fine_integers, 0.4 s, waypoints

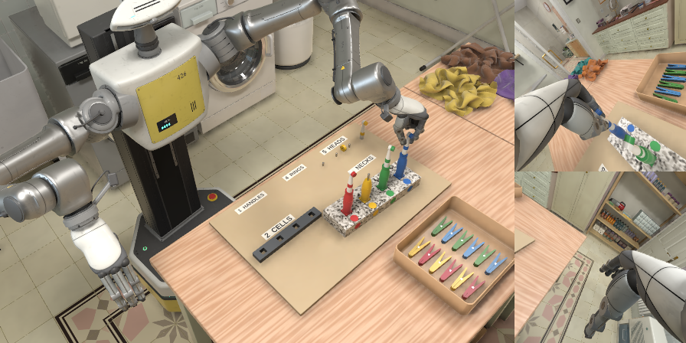R 553 -454 249, 0 0 -100, 98 -17 0, 104, tips 9 -10 133, 25 112 135, 7 113 135, -11 113 131. L 728 325 191, 4 1 -100, -56 -83 -3, 0, tips 17 -41 134, 18 -61 135, 7 -48 68, -11 -47 60. Base. Camera 1128 -572 1076, -51 45 -73, 70 71 -6
55281,-45398,24915,-24038,-20168,-20,10370,876,-996,13307,2489,11225,13492,652,11269,13534,-1138,11309,13134,72842,32534,19147,-29803,9114,-542,0,1701,-4094,13362,1778,-6129,13514,675,-4846,6751,-1068,-4697,6022,0,0,0

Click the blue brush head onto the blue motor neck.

55293,-45399,24907,-24031,-20161,-18,10370,876,-993,13308,2491,11221,13493,655,11266,13535,-1140,11305,13136,72723,32590,17661,-29815,9160,-487,11,2001,-7294,11862,2370,-2829,11716,666,-4808,6824,-1067,-4705,6024,-7,2,1
